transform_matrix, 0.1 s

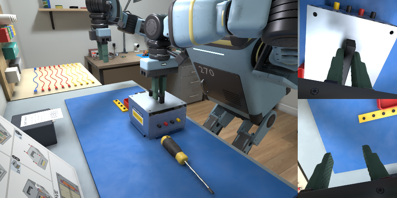R 548 -221 200, 0 0 -100, -1 100 0, 50. L 466 95 126, 2 0 -100, 100 0 2, 13. Base. Camera 768 583 365, -44 -80 -40, -88 48 -1
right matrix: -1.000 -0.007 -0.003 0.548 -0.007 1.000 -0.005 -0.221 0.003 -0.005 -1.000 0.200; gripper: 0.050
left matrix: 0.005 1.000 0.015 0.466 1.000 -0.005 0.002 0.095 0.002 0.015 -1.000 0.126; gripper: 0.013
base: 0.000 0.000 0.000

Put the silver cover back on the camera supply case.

right matrix: -1.000 -0.007 -0.003 0.547 -0.007 1.000 -0.005 -0.221 0.003 -0.005 -1.000 0.200
left matrix: 0.004 1.000 0.013 0.464 1.000 -0.004 0.001 0.094 0.001 0.013 -1.000 0.124; gripper: 0.001
